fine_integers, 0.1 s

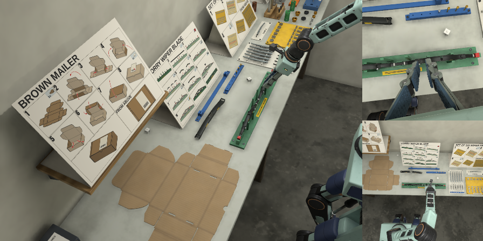R 476 -280 953, 41 -5 -91, 12 -99 11, 17. Base. Camera 257 858 1926, 35 -58 -73, -89 -45 -7
47551,-28028,95308,29799,2210,6375,1675,0,0,0

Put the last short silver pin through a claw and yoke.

50288,-29016,95528,28749,5119,3652,2203,16,-1,2
